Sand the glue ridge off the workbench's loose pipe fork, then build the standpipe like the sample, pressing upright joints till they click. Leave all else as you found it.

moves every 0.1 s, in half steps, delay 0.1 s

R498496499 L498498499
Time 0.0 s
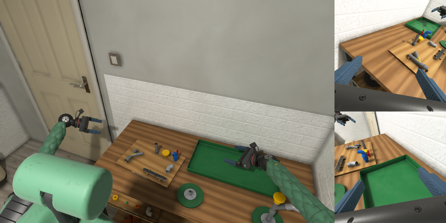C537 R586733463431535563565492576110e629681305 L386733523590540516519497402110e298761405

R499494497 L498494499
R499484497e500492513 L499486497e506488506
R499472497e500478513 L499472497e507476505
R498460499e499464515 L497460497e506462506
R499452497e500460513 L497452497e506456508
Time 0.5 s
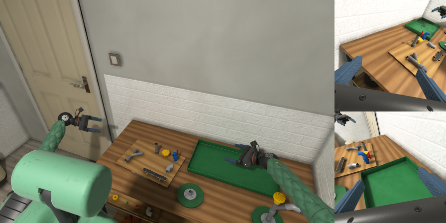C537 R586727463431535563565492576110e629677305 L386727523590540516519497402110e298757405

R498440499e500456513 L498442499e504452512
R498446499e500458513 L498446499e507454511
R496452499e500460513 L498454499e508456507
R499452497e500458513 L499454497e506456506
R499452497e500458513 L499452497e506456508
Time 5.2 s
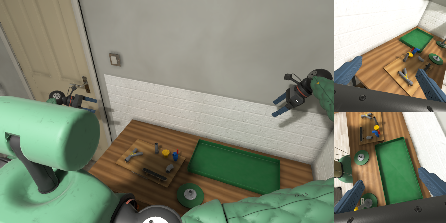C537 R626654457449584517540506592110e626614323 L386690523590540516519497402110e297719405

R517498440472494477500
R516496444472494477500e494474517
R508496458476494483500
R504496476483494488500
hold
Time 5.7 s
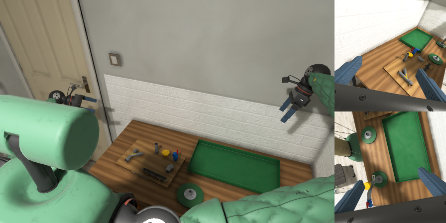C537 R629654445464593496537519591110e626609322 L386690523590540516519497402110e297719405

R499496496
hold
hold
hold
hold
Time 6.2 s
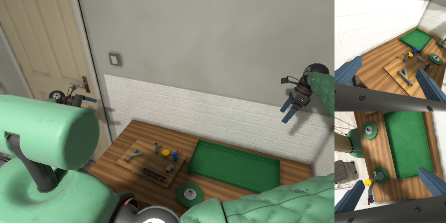C537 R630654444465593494537520591110e626609322 L386690523590540516519497402110e297719405

L514512484501508503500
L535530468502518507500
L555546454503522510500
L567556443504520508500
L571562438502518507500
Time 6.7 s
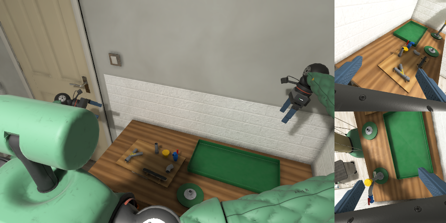C537 R630654445465593494537520591110e626609322 L397700514589545505506500400110e299721404

L572562436502518507500
L571560438502518507500
L572560441500516506460
L572562441501514504460e537532496
L570560442502514505460e538534494
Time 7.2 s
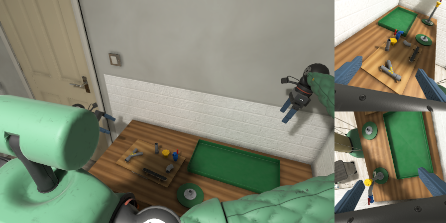C537 R630654444464593494537520591110e626609322 L417717498586550492490501400110e305728401

L568560441502514505500
L570560442502514507500
L570560440502514507500
L570558440502514505460
L570560440501516504468
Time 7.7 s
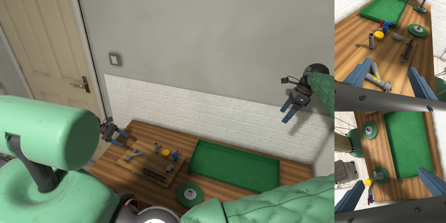C537 R630654444464593494537520591110e626609322 L438735481581555481476502403047e313735398

L570560440500516506500
L570562440502516507500
L568560441504518508500
L568562441504520508500
L568560441501522509500
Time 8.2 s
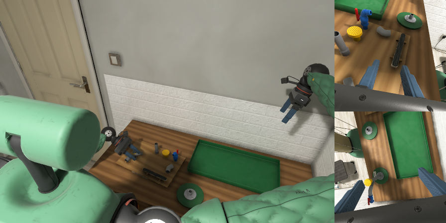C537 R630654444464593494537520591110e626609322 L457752466573561469460501408044e324741399

L553550453501518509500
L539536467502514505500
L519518481501508503500
hold
L496498499
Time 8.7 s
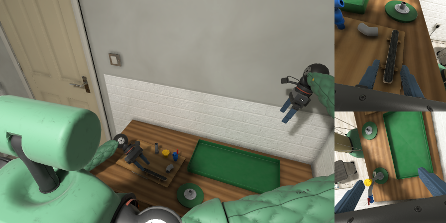C537 R630654445464593494537520591110e626609322 L464759460567564463452500412044e331743401

hold
hold
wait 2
L496496499
hold
hold
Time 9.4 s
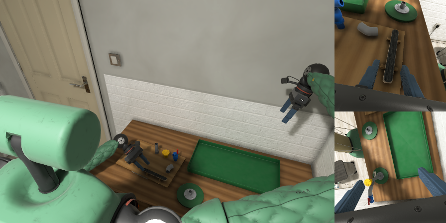C537 R630654445464593494537520591110e626609322 L464759460567564463452500412044e330743401

hold
L509510493
L520522486
L528528480
L526526482
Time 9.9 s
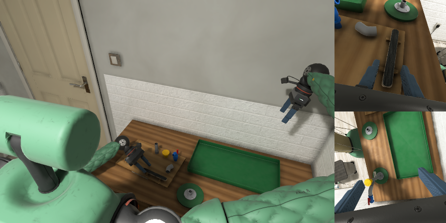C537 R630654445464593494537520591110e626609322 L469764457567564463452500412044e333745399

L522522485
L517516489500502500460
L509508493500502500460
L501502496500500500460
L499498497500498500464
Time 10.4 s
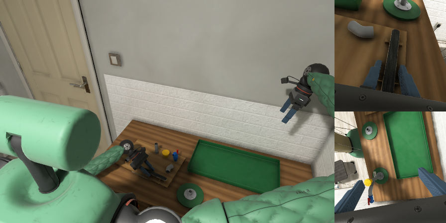C537 R630654445464593494537520591110e626609322 L472767455567564463451500413020e336747398

hold
L498498499
hold
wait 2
L495476502
L486456510503500499500
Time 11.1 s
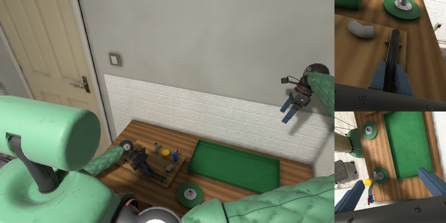C537 R630654445464593494537520591110e626609322 L472766455567564463452500412020e336746398

L461454533
L434464553503500499500
L420470569503500497500e472476524
L414472575503500497500e472474524
L416478574503500499500
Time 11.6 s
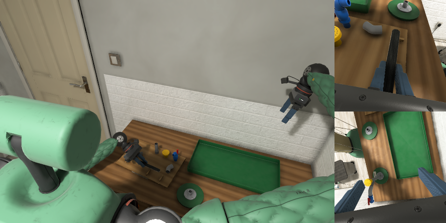C537 R630654445465593494537520591110e626609322 L456757469568564465452503412020e327740403

L416480576503500499500
L415488572503500499500
L414494573505500498500
L417508572
L423520568503500499500
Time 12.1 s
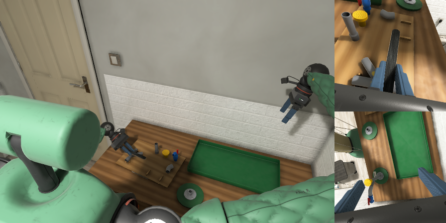C537 R630654444464593494537520591110e626609322 L434755490569564466452506413020e319733408

L442532549503500499500
L461536531
L483526511
L495508502502498501500
hold
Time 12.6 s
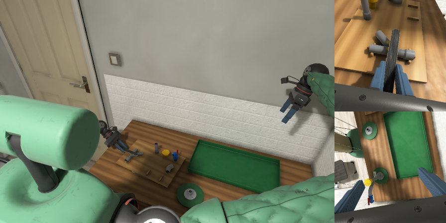C537 R630654445464593494537520591110e626609322 L426762498570564467452507413020e318732409

L497498497
L497500497
L497508501
L500516500
L514512490
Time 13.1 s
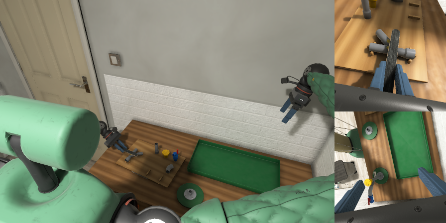C537 R630654445464593494537520591110e626609322 L426763498570564468452508412020e319732409

L530504481
L544504473
L540506476
L512506491
L480504508
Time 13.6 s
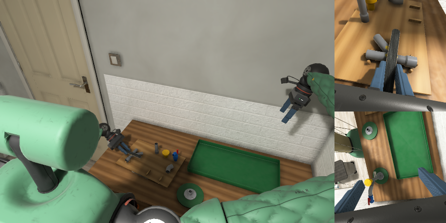C537 R630654444464593494537520591110e626609322 L433764494570564468452508412020e321734408

L459504519501500503500
L457504521
L485504507
L519504490
L538504477
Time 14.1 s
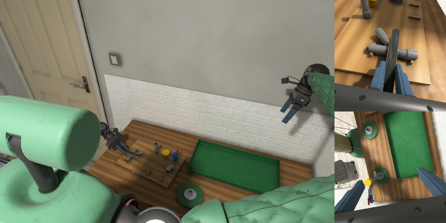C537 R630654444465593494537520591110e626609322 L428764497570563467452507413020e320733409

L541504474503500503500
L514504490
L483504507
L459504519
L457504521
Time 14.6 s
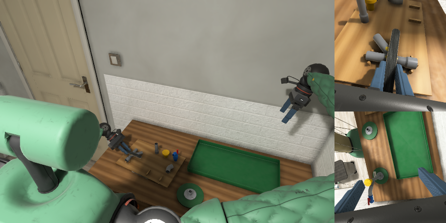C537 R630654444464593494537520591110e626609322 L430764496570563467452508413020e321733409

L483504507502498505500
L517504489
L540504478
L542504477503500503500
L519504494504500508500
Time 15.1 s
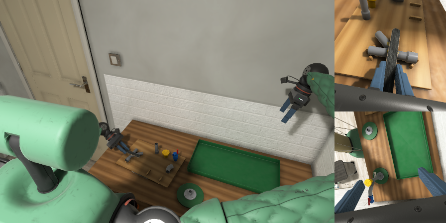C537 R629654445465593494537520591110e626609323 L431764495569565468452508412020e321734409

L488502517505500510500
L465500528
L460500530
L484502509503498503500
L517504489
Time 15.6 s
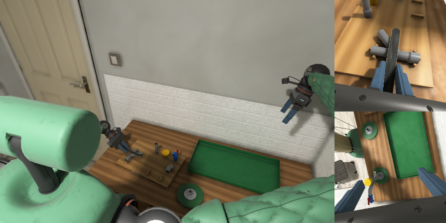C537 R630654444464593494537520591110e626609322 L428764499567567468452507413020e320731411

L538504477
L541506474503500503500
L514504490
L480502508
L458500521
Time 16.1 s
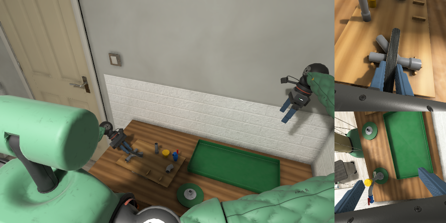C537 R630654444464593494537520591110e626609322 L433764497566569470452508413020e322732411

L457500521
L485502505
L517504487
L538504475502500505500
L541506474
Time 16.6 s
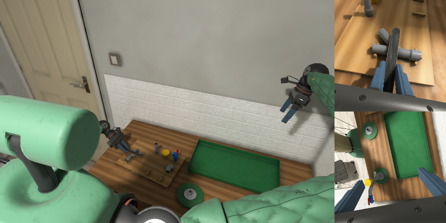C537 R629654445465593494537520591110e626609322 L431764497566569470452508413020e321732411

L513504492
L480504508
L458502521
L456500522
L485502507
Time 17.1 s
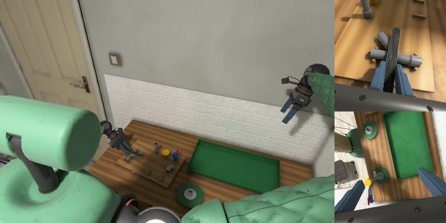C537 R630654444464593494537520591110e626609322 L429764499566569469451508413020e320731412

L517504487
L540506476503498503500
L540506476
L515508493498500495500
L485510514494500487500
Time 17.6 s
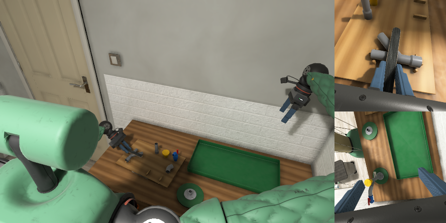C537 R630654445464593494537520591110e626609322 L434764496567568469452508413020e323733411

L462508525495500490500
L457506525
L484504509
L519502490
L538502477502498505500
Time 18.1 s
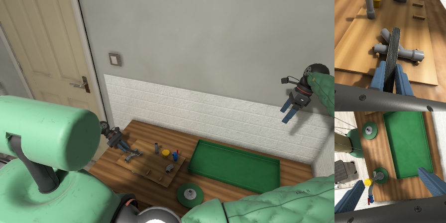C537 R630654445465593494537520591110e626609322 L429765500570563467452508413020e323733411

L541502474
L514504490
L483506507
L461506520
L456504522503500503500
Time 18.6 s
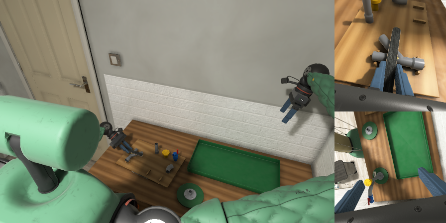C537 R630654444464593494537520591110e626609322 L432764498570563467452507412020e324733411

L483504507
L514502490
L522502487
L514504490503500503500
L505504493
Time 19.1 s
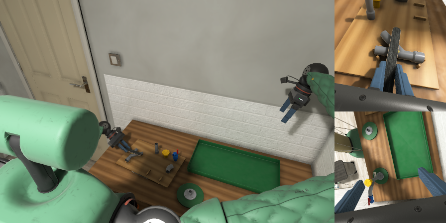C537 R629654445465593494537520591110e626609322 L431764500569565468452508413020e323733411

hold
L507504492
L522504485
L533504478
L512506490
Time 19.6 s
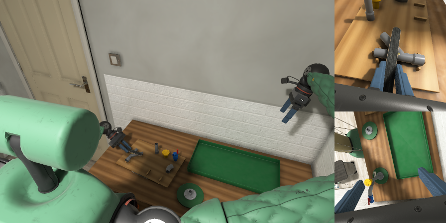C537 R630654444464593494537520591110e626609322 L434764498569565468452508413020e324734411

L481506506
L459506519
L458504523502500505500
L484500509508500513500
L518496492510500519500
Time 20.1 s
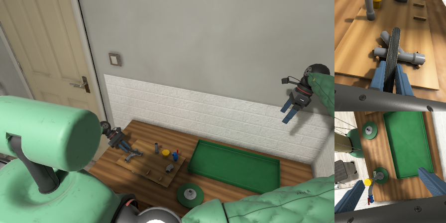C537 R630654444464593494537520591110e626609322 L429765501569565468452508413020e323732412

L540498478509498516500
L544502478
L512502491501500503500
L480502510
L457500521
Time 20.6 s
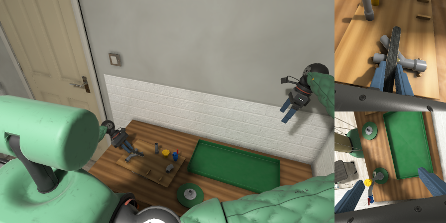C537 R630654445464593494537520591110e626609322 L435764498563572471452508413020e323732413

L456498522503500503500
L485498507
L519502488
L538504475
L540504476
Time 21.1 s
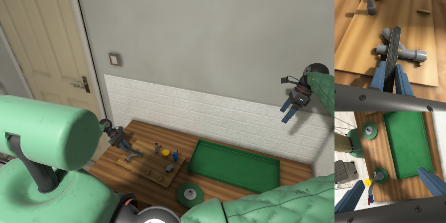C537 R629654445465593494537520591110e626609322 L433764499563572471451508413020e323731413

L512504491
L478502509501500503500
L456500522
L456498522503498503500
L485500507503498503500
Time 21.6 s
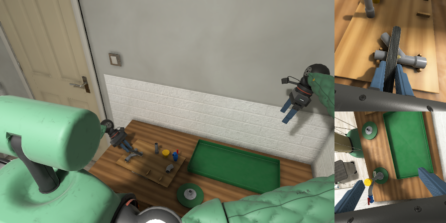C537 R630654444464593494537520591110e626609322 L431764501563572471451508413020e322730414

L519502488
L540504476
L541504474503500503500
L512504491
L477502511501500503500
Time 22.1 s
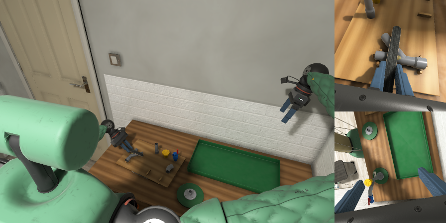C537 R630654445464593494537520591110e626609322 L436764498562574473452508413020e324732413

L456500522
L453496524
L485490507
L514484484501500503500
L510484459494500500500
